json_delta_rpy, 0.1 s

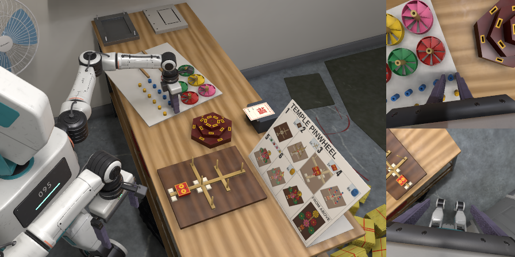R 372 32 236, 0 0 -100, 0 -100 0, 128. L 173 709 23, 5 5 -100, 74 -68 0, 32. Base. Camera 782 -337 1160, -31 62 -73, 90 44 0

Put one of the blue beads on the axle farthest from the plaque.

{"left": {"position": {"x": -0.1, "y": -0.1, "z": -0.3}, "grip": 0.00}}
